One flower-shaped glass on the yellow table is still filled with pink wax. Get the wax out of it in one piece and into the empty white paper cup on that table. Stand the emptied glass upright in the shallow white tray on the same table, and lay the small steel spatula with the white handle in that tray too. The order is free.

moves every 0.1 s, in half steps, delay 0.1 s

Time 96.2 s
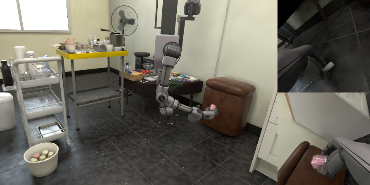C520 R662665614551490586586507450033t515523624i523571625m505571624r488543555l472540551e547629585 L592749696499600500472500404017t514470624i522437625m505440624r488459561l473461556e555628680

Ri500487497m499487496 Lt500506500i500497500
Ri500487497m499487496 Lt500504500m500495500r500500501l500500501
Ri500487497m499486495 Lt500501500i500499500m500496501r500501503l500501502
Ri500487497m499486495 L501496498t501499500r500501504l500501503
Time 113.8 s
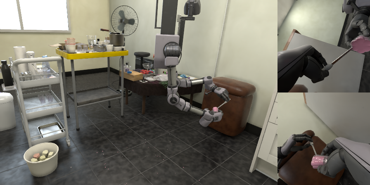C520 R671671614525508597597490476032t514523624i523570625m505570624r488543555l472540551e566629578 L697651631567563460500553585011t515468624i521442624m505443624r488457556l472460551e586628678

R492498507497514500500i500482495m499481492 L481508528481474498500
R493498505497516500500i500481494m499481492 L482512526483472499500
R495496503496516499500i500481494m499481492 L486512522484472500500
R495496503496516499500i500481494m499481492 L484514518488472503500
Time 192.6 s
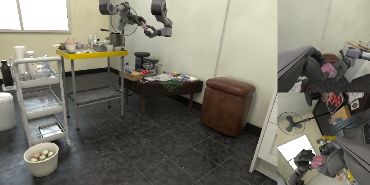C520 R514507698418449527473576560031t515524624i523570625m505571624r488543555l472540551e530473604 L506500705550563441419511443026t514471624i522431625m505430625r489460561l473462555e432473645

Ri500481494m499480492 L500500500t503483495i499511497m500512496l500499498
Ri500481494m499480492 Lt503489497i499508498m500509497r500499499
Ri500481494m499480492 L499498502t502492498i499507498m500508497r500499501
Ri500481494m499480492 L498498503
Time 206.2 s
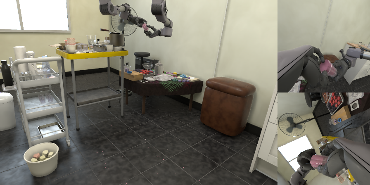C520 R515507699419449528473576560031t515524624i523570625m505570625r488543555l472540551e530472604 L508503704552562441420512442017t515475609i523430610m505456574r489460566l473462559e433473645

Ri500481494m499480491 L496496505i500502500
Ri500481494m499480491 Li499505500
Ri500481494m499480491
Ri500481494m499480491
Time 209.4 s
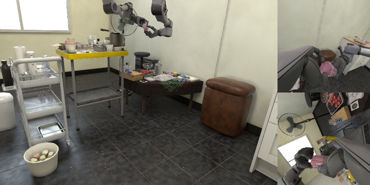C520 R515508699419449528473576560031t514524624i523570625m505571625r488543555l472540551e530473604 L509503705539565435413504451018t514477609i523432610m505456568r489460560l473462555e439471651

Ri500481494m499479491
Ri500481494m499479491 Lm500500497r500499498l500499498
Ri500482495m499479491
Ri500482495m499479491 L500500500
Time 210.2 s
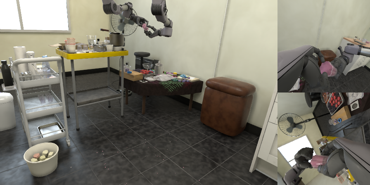C520 R514507699419449528473575560031t515524624i523570625m505571625r488543555l472540551e530473604 L509502706540565435413505450018t514477609i523432610m505455563r488458556l472460551e438471650

Ri500481494m499479491 L491492508502496497500
Ri500481494 L490490510502496497500
Ri500481494m499480491 L490488510502496497500
Ri500481494m499480491 L489488511502496497500
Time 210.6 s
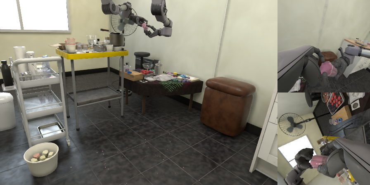C520 R514507699419449528473575560031t515524624i523570625m505570625r488543555l472540551e530473604 L508501706544564437415507448018t513476610i523432610m505455563r488458556l472460551e436472650

Ri500481494m499480491 L489490511501496498500
Ri500481494m499480491 L489490511t506478489r500499500
Ri500481494m499480491 L493492509
Ri500481494m499480491 L494494508501500498500
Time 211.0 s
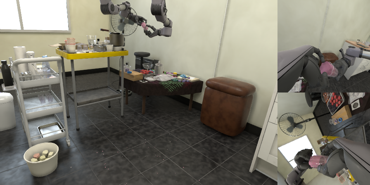C520 R514507699419449528473575560031t516524624i523570625m505571625r488543555l472540551e530473604 L506500707546564439416509446018t514476610i523432610m505455563r488457556l472460551e434472650

Ri500481494m499480491
Ri500481494m499480491 L496496505500500500500
Ri500481494m499480491
Ri500481494m499480491
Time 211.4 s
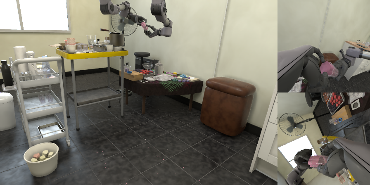C520 R514507699419448528473575560031t516524624i523570625m505570625r488543555l472540551e530473604 L506500708547564439416509446018t514476610i523432610m505455563r488457556l472460551e433472650

Ri500481494m499480491
Rt504537485i500481494m499480491 L499498502
Ri500481494m499480491 L501502498
Ri500481494m499480491 L502504497
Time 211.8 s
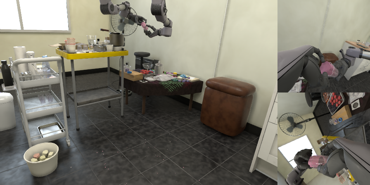C520 R514507699419449528473575560031t516524624i523570625m505570625r488543555l472540551e530472604 L506500708547564439416509446018t514476610i523432610m505455563r488457556l472460551e434472649

Ri500481494m499480491 L502504497
Ri500481494m499480491 L501502498
Ri500481494
Ri500482494
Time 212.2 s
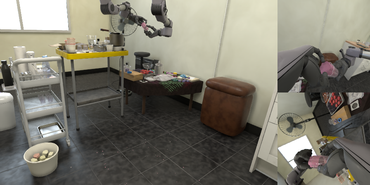C520 R515507699419449528473576560031t515524624i523570625m505571625r488543555l472540551e530472604 L507500707547564439416509446018t514476610i523432610m505455563r488457556l472460551e434472649

Ri500482494
Ri500482494 Lt505480491i498519490
Ri500482495 Lt502491497i499508497
Ri500482495 Lt500501500i500500501
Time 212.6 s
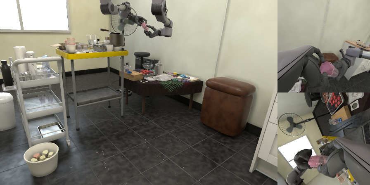C520 R515507699419449528473576560031t515524624i523570625m505571625r488543555l472540551e530472604 L507501707547564439416509446018t514476610i523432610m505455563r488457556l472460551e434472649

Ri500482495 Li500499500
Ri500481495m499479491
Ri500481495m499479491 Lt500502500i500498500
Ri500481495m499479491 Lt501504499i501495499m500501504r500502504l500501503
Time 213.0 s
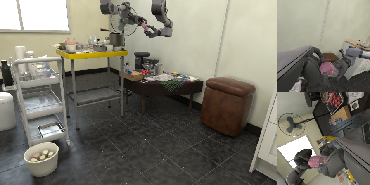C520 R515507699419449528473576560031t515524624i523570625m505571625r488543555l472540551e530472604 L506500707547564439416509446019t514477610i523431611m505455563r488457556l472460551e434472649

Ri500481494 Lt501507499i501493499m500502507r500501505l500501504
Ri500481494 Lt501509502i501491502m500501509r500501505l500501504
Ri500481494 Lt501510506i501490507r500501505l500501504
Ri500482494m499480491 Lt501507507i501492507m500499504r500501505l500501504
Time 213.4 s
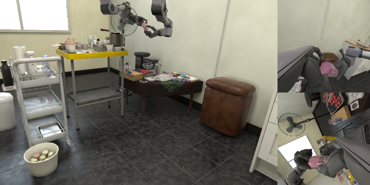C520 R515507699419449528473576560031t515524624i523570625m505570625r488543555l472540551e530472604 L506500707547564439416509446028t515483610i524424610m505457569r488458560l473461555e434472649

Ri500482494m499480491 Lm500500502r500501504
Ri500482494m499480491 Lm500500502
Ri500482495m499480491 Ll500500501
Ri500482495m499480491
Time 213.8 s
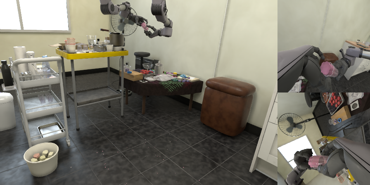C520 R515507699419449528473576560031t515524624i523570625m505570625r488543555l472540551e530472604 L506500707547564439416509446039t515491616i524416617m505457573r489460565l473462559e434472649

Ri500482495m499480491 L499498502498500499500
Ri500481494 L496494505495500496500
Ri500481494 L491490511491500495500
Ri500481495 L486484517486502492500
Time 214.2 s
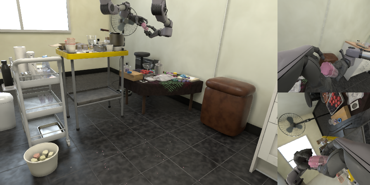C520 R515507699419449528473576560031t515524624i523570625m505571625r488543555l472540551e530473604 L506500707547562438416509446039t516490617i524416617m505457574r489460566l473462559e433472650

Ri500482495m499480491 L485482519485502490500
Ri500482495m499480491 L485482519485500490500
Ri500481494 L489488511488500493500
Ri500481494 L494492508
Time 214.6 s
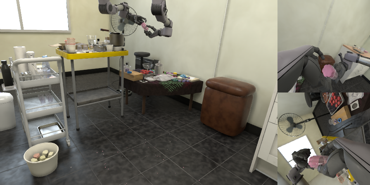C520 R515507699419449528473576560031t515524624i523570625m505571625r488543555l472540551e530473604 L503496711550553432417509446039t516490617i524416617m505457574r489460566l473462559e429471656

Ri500481494 L498496503497500498500
Ri500482494m499480491
Ri500482494m499480491
Ri500482495m499480491 L500500500
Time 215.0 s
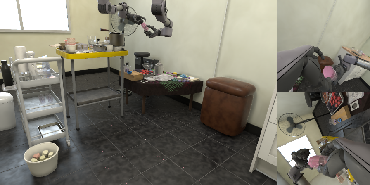C520 R515507699419449528473576560031t515524624i523570625m505570624r488543555l472540551e530472604 L503495711551549430417509445039t516490617i524416617m505457574r489460566l473462559e427471658

Ri500482495m499480491
Ri500482495m499480491 Lt500502501i500498502m500500502
Ri500481495m499480491 Lt499507505i501492507m500497518
Ri500481495m499480491 Lt499515507i501484508m500481539
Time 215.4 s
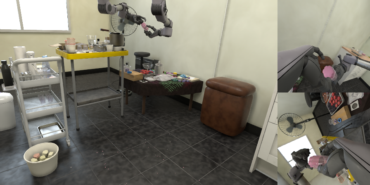C520 R515507699419449528473576560031t515524624i523570625m505571624r488543555l472540551e530472604 L503495711551549430417509445041t515491617i524415618m505457576r489460566l473462559e427471658

Ri500481494m499480491 Lt500517505i501483504m500448546
Ri500481494m499480491 Lt501514501i501491501m500445533
Ri500481494m499480491 Lt501508500i500495500m500459513
Ri500482494m499480491 Li500497500m500479501
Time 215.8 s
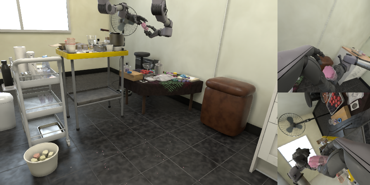C520 R515507699419449528473576560031t515524624i523570625m505570624r488543555l472540551e530472604 L503495711551549430417509445093t515510623i526397625m505407626r489460566l473462559e427471658

Ri500482494m499480491
Ri500482494m499480491
Ri500482495m499480491 Lt500494501i500501500m500500499
Ri500482495m499480491 L501502498t500491502i500503501m500504500
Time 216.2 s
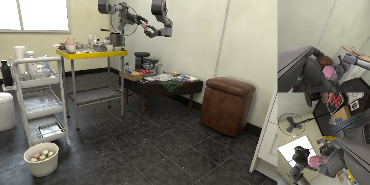C520 R515507699419449528473576560031t515524624i523570625m505570624r488543555l472540551e530472604 L503495711551549430417509445096t515512623i526395625m505394626r489460566l473462559e427471658

Ri500482495m499480491 L504506495497498500500t500488501i499506501m500508500
Ri500482495m499480491 L506510489497496500500t499489500i499507500m500510500
Ri500482495m499480491 L508512486496494502500t499489500i499508499m500511500
Ri500481495m499480491 L508514486496494502500t500490500m500511500
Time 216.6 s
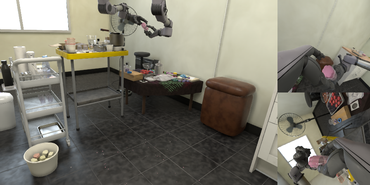C520 R515507699419449528473576560031t515524624i523570625m505571624r488543555l472540551e530472604 L503496710552549430417508444083t515500625i525403627m505401625r489460566l473462559e427471656

Ri500481494m499480491 L508514486496494502500t500490500i500505499m500511500
Ri500481494m499480491 L507514488497494500500t500489500i499507500m500511500
Ri500481494m499480491 L507512488497494500500t500489500i499509500m500511500
Ri500482495m499480491 L505510491t500490500i499511500m500511500
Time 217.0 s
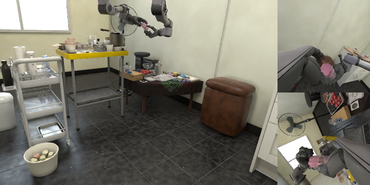C520 R515507699419449528473576560031t515524624i523570625m505570624r488543555l472540551e530472604 L505499708555547431420506440060t515487624i524411625m505415625r489460566l473462559e428472652

Ri500482495m499480491 L505506494497496500500t500491500i499511500m500511500
Ri500482494m499480491 Lt500491500i499511500m500511500
Ri500482494m499480491 L501500498t500491500i499511500m500511500
Ri500482494m499480491 Lt500497500i499511500m500505500
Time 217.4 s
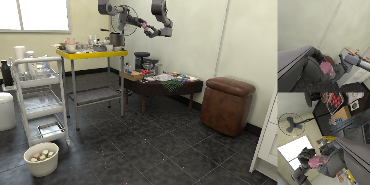C520 R515507699419449528473576560031t515524624i523570625m505570624r488543555l472540551e530472604 L506500706557546432422504438035t515476625i523425626m505429626r489460566l473462559e429473650

Ri500482495m499480491 Lt500498499i500503500m500503499
Ri500482495m499480491 Lt502482494i500506498m500508496r500500499l500500499
Ri500482495m499480491 Lt503472490i499509497m500512495r500500497l500500497
Ri500482495m499480491 Li499510497
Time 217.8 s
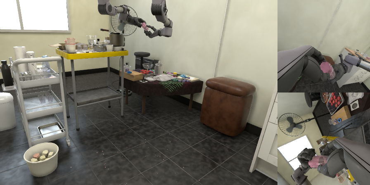C520 R515507699419449528473576560031t515524624i523570625m505570624r488543555l472540551e530473604 L506500706557546432422504438029t515474624i522430626m505432626r489460565l473462559e429473650

Ri500482495m499480491 Li499512497m500514495r500500497
Ri500482495m499480491 Lm500515495r500500497l500500498
Ri500482495m499480491 Ll500500498
Ri500482495m499480491 Lr500500497l500500498
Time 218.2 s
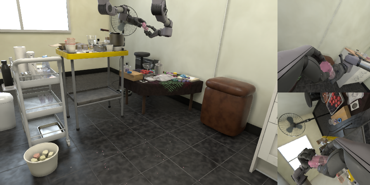C520 R515507699419449528473576560031t515524624i523570625m505570624r488543555l472540551e530473604 L506500706557546432422504438027t515472624i523430625m505431625r489460562l473462556e429473650

Ri500482495m499480491 Lr500499497l500499498
Ri500482495m499480491
Ri500482495m499480491 Lt502476492r500499498l500499498
Ri500482495m499480491
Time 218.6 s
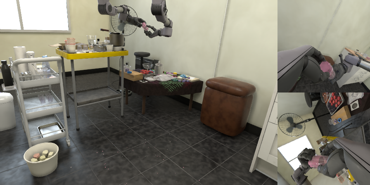C520 R515507699419449528473576560031t515524624i523570625m505570624r488543555l472540551e530473604 L506500706557546432422504438027t515472624i523430625m505431625r488459558l473461554e429473650

Ri500482495m499480491 Lr500499498l500499498
Ri500482495m499480491
Ri500482495m499480491
Ri500482495m499480491
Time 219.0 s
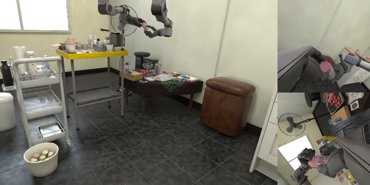C520 R515507699419449528473576560031t515524624i523570625m505570624r488543555l472540551e530473604 L506500706557546432422504438027t515472624i523430625m505431626r488458556l472460551e429473650

Ri500482495m499480491
Ri500482495m499480491
Ri500482495m499480491
Ri500482495m499480491
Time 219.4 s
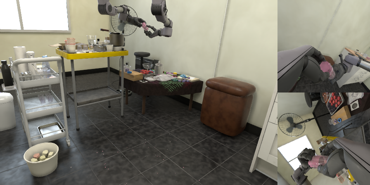C520 R515507699419449528473576560031t515524624i523570625m505570624r488543555l472540551e530473604 L506500706557546432422504438027t515472624i523430625m505431626r488458556l472460551e429473650

Ri500482495m499480491
Ri500482495m499480491
Ri500482495m499480491 L498498503
Ri500482495m499480491 L496496505
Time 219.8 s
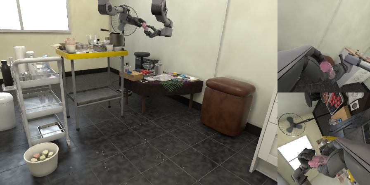C520 R515507699419449528473576560031t515524624i523570625m505570624r488543555l472540551e530473604 L506500706557546432422504438027t515472624i523430625m505431626r488458556l472460551e429473650

Ri500481494m499480491 L494492508t503474491i499513496m500516494r500499500
Ri500481494m499480491 L493490509t504471489i499515496m500517493
Ri500481495m499480491 L491490511t504467487i499517495m500519492
Ri500482495m499480491 L491490511t504466486i499517495m500520492
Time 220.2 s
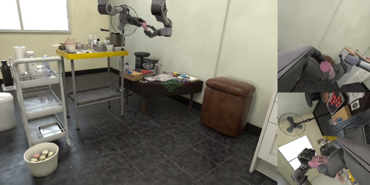C520 R514507699419449528473575560031t515524624i523570625m505570624r488543555l472540551e530473604 L506499707557546431422504438027t515472624i523430625m505432626r488457556l472460551e428473650

Ri500481495m499480491 L493492509
Ri500481494m499480491
Ri500481494m499480491
Ri500481494m499480491
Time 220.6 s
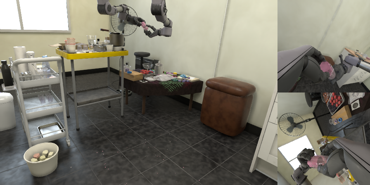C520 R514507699419449528473575560031t515524624i523570625m505570624r488543555l472540551e530473604 L505499708557546431422504438026t515472624i522431625m505432626r488457556l472460551e428473651

Ri500481494m499480491
Ri500482494m499480491 L495494506
Ri500482494m499480491 L493490509
Ri500482494m499480491 L490488513
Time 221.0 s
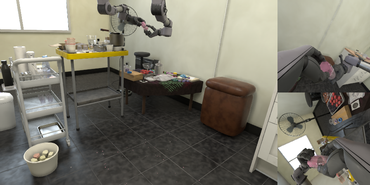C520 R514507699419449528473575560031t515524624i523570625m505570624r488543555l472540551e530473604 L505498708557546431422504438026t515472624i522431625m505432626r488457556l472460551e427473651

Ri500482495m499480491 L489486514
Ri500482495m499480491 L489486514t504471489i499514496m500517493l500499499
Ri500482495m499480491 L488484516t503476492i499512497m500515494
Ri500482495m499480491 L486484517
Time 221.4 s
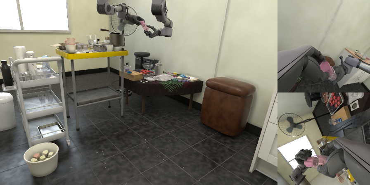C520 R515507699419449528473576560031t515524624i523570625m505570624r488543555l472540551e530472604 L503496710557546432422504438026t515472624i522431625m505432626r488457556l472460551e425472654

Ri500482495m499480491 L482484519
Ri500482495m499480491 L460488522504504501500
Ri500482494m499480491 L433496524509508505500
Ri500482494m499480491 L413502526511510506500
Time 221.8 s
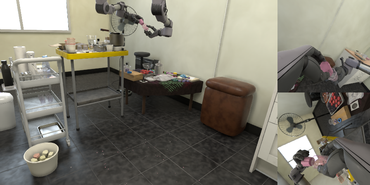C520 R515507699419449528473576560031t515524624i523570625m505570624r488543555l472540551e530472604 L498493714556547432421505439027t515473624i522431625m505432626r488457556l472459550e421471658

Ri500482495m499480491 L407504529512510507500
Ri500482495m499480491 L404502532514508508500
Ri500482495m499480491 L404500532513508510500
Ri500482495m499480491 L404500532513508513500
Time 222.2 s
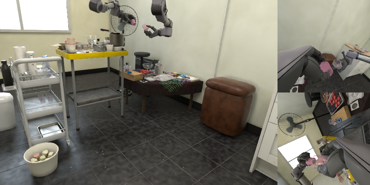C520 R515507699419449528473576560031t515524624i523570625m505570624r488543555l472540551e530473604 L479493720549556433417506445027t515473624i522431625m505432626r488457556l472459550e406467664

Ri500482495m499480491 L403500536515506514500
Ri500482495m499480491 L406500536515504514500
Ri500482495m499480491 L407502534516504515500
Ri500482495m499480491 L404504535518502516500
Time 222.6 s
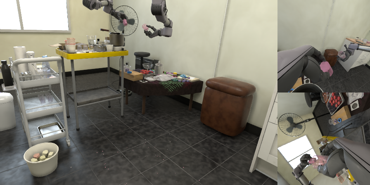C520 R515507699419449528473576560031t515524624i523570625m505570624r488543555l472540551e530473604 L456494728539568438414503449027t515473624i522431625m505432626r488457556l472459550e390459671

Ri500482495m499480491 L406506536519502518500
Ri500482495m499480491 L406512536519500518500
Ri500482495m499480491 L409518535521500519500
Ri500482495m499480491 L413530531522498520500
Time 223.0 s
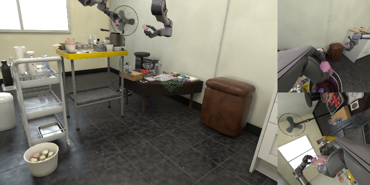C520 R515507699419449528473576560031t515524624i523570625m505570624r488543555l472540551e530473604 L438496735531579447413500450027t515473624i522431625m505432626r488457556l472459550e382454672

Ri500482495m499480491 L419540526524498518500
Rt504537485i500482495m499480491 L426560521526498518500
Ri500482495m499480491 L437574512525498517500t503472490i499513496m500516493
Ri500482495m499480491 L451586497525498514500t503468488i499515496m500518493
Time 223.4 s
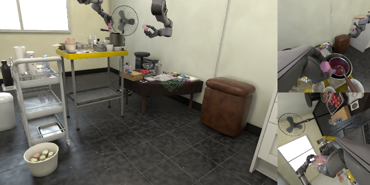C520 R514507699419449528473576560031t515524624i523570625m505570624r488543555l472540551e530472604 L421504742520590461414497449027t515473624i522431625m505432626r488457556l472459550e375450671

Ri500482495m499480491 L465592486524498511500t504465486i499517495m500519492
Ri500482495m499480491 L478592476521498509500m500519491
Ri500482495m499480491 L486590469518498506500
Ri500482495m499480491 L491568473513498505500
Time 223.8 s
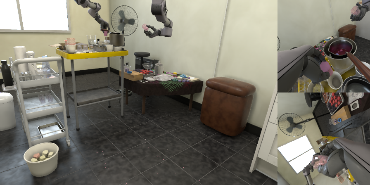C520 R515507699419449528473576560031t515524624i523570625m505571624r488543555l472540551e530472604 L412523740513596477415498447026t515472624i522431625m505432625r488457556l472459550e375454664

Ri500482495m499480491 L495542481509498505500
Ri500482495m499480491 L498520493t504467486i499515495m500518492
Ri500482495m499480491 L501510496t503474491i499511497m500514494
Ri500482495 Lt503475491
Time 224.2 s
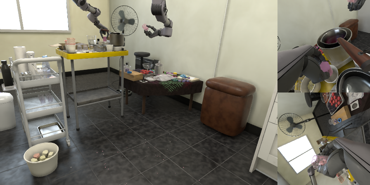C520 R515507699419449528473576560031t515524624i523570625m505571624r488543555l472540551e530472604 L411534736510598484416500446026t515473624i522431625m505432625r488457556l472459550e376457658

Rt505537485i500482495
Ri500482495m499480491
Ri500482495m499480491
Ri500482495m499480491
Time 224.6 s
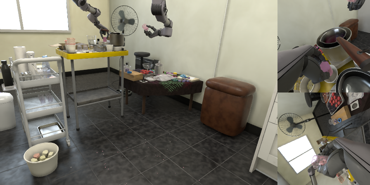C520 R515507699419449528473576560031t515524624i523570625m505571624r488543555l472540551e530472604 L411534736510598484416500446026t515473624i522431625m505432625r488457556l472459550e376457658

Ri500482495m499480491 L503508502502504501500
Ri500482495m499480491 L505520504504506501500
Ri500482495m499480491 L506530505
Ri500482495m499480491 L503534502502504501500
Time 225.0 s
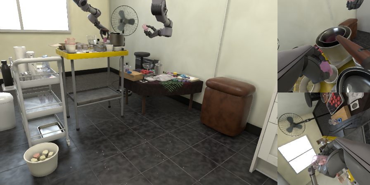C520 R515507699419449528473576560031t515524624i523570625m505571624r488543555l472540551e530473604 L411536737509598485415500448026t515473624i522431625m505432625r488457556l472459550e378458659

Ri500482495m499480491 L503534502
Ri500482495m499480491 L502532501
Ri500482495m499480491 L500528500
Ri500482495m499480491 L499524502
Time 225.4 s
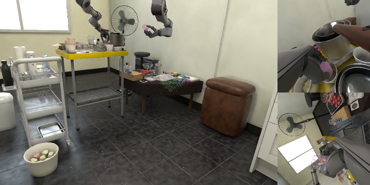C520 R515507699419449528473576560031t515524624i523570625m505571624r488543555l472540551e530473604 L412543737509598485414500449026t515473624i522431625m505432625r488457556l472459550e384460662

Ri500482495m499480491 L502516501t501475492m500514495
Ri500482495m499480491
Ri500482495m499480491 L500502500
Ri500482495m499480491
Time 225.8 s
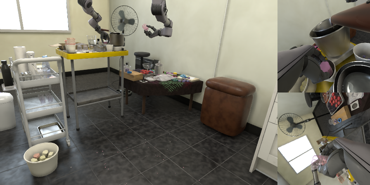C520 R515507699419449528473576560031t515524624i523570625m505571624r488543555l472540551e530472604 L412546737509599485414500449027t514473624i522431625m505432625r488457556l472459550e386461663

Ri500482495m499480491
Ri500482495m499480491 Lt503475491
Ri500482495m499480491 Lt502478494i500509498m500512496
Ri500482495m499480491 Lt501491498i500504499m500505498
